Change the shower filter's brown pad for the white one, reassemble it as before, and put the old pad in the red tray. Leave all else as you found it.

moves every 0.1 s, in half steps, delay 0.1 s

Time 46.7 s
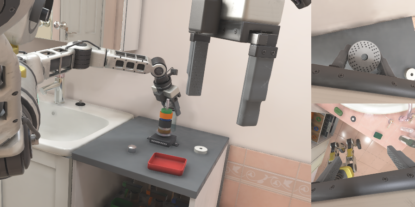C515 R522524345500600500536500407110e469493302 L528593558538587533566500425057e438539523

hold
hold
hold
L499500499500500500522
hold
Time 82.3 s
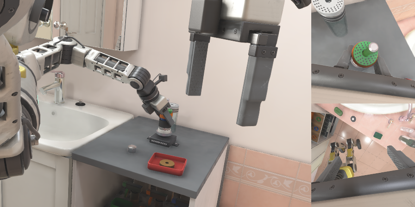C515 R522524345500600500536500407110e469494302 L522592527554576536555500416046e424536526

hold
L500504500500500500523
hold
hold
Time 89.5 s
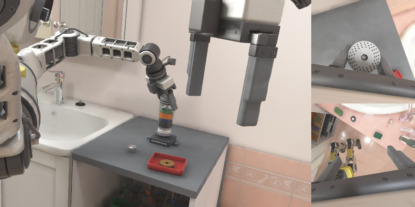C515 R522524345500600500536500407110e469493302 L522579527542587527555500416057e428530524

L500522500
L500512500
hold
hold
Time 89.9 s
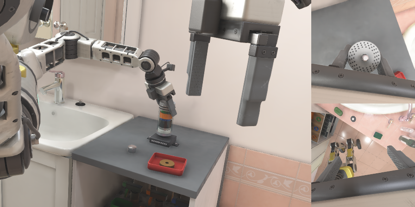C515 R522524345500600500536500407110e469493302 L522583527542587527555500416057e428532525

L500500500500500500522
hold
hold
L500500500
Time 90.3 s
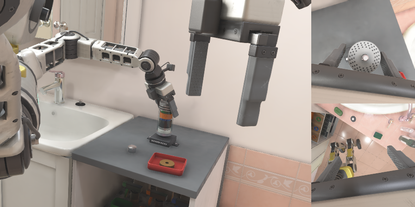C515 R522524345500600500536500407110e469493302 L522583527542587527555500416079e428532525

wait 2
L491484495499498501500
L482466490497492503500
L468440482496482507500e493468493
L456422477492472512500
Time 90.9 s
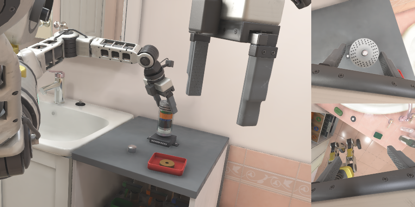C515 R522524345500600500536500407110e469493302 L519578526540588528558500419079e427531525

L452410470489468512500
L450410468489466512500
L450424468488464513500
L453442468486464512495
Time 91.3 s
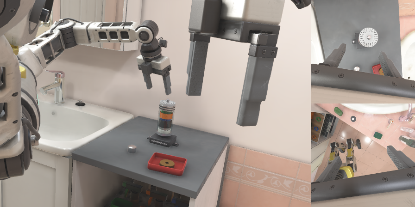C515 R522524345500600500536500407110e469494302 L509560519526592529576500435079e426522522

L457472467485464511500e501476490
L463502466486464509495
L470538465485464508500
L474566463485466508493
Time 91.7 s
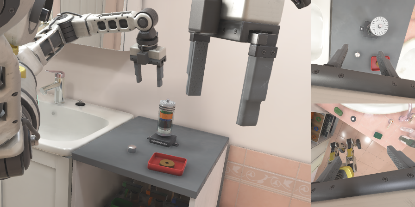C515 R522524345500600500536500407110e469494302 L500556512512596524590500457069e426518521

L476586464483466506500
L477598463482464505494e501530511
L480602463483464504500e498530511
L481602464485466502496e499532510
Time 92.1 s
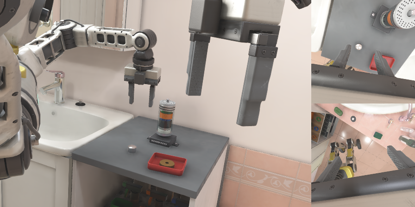C515 R522524345500600500536500407110e469494302 L495575504503599514598500481056e427523523

L484602470483466501500e499536510
L487596475483468501500
L494576483487474499500
L497552492492482500500
